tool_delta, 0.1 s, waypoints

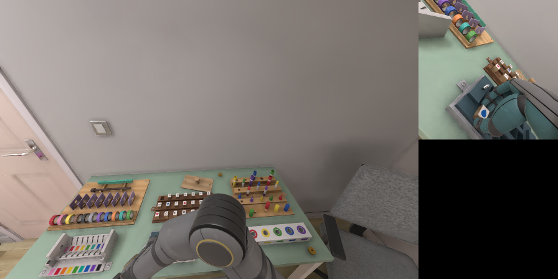R -214 681 229, 0 100 0, -12 0 99, 22, tips 13 22 104, 18 57 105, 3 56 105. Base. Camera 722, 0 53 85, 100 0 0

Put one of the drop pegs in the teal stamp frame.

R500500499500500501503t500499500i500501500m500502500 B500500500
